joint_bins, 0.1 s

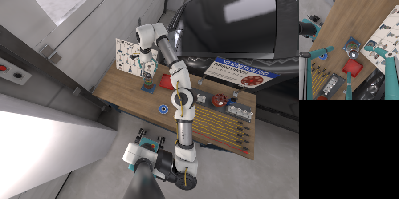R joints 131 -16 -113 32 -47 101 -138, 594 207 293, -1 0 -100, 100 7 -1, 113, tips 0 -63 200, 55 32 200, -54 32 200. Torso joints 230. Camera 168 18 926, 33 13 -93, 35 -94 0

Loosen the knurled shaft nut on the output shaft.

128 128 128 128 128 128 130 166 128 128 128 128 128 128 128 128 128 128
